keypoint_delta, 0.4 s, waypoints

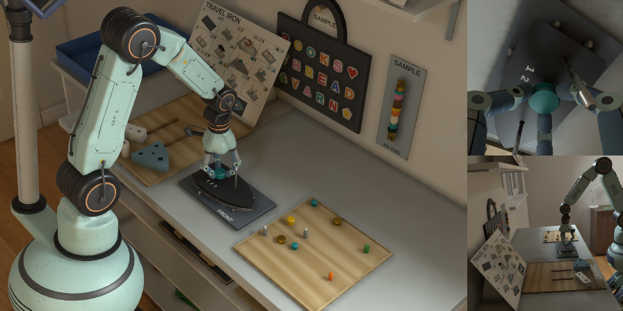R -34 1185 1426, 0 100 0, 75 0 66, 31, tips 0 -24 146, 19 11 146, -22 12 146. Base. Camera 1261, 0 62 78, 100 0 0

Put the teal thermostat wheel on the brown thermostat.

R500506500512500510488500490t500505498i493496497m506496497
